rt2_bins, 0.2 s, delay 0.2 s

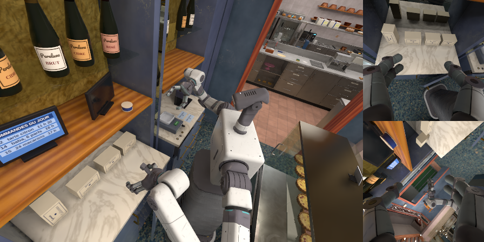R 362 -167 1451, 48 78 -40, -70 7 -71, 86, tips 0 -52 145, 12 51 147, -12 51 147. L 425 282 1346, 65 -35 -67, -40 -91 9, 86, tips 0 52 145, 12 -50 146, -12 -50 146. Camera 292 635 2013, 0 -75 -66, -98 -13 15

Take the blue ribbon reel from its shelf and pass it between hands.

0 142 140 130 91 106 141 80 128 128 128 128 128 128 128 128 128 132 120 118 123 111 120 81 128 128 128 128 128 128 128 128 128
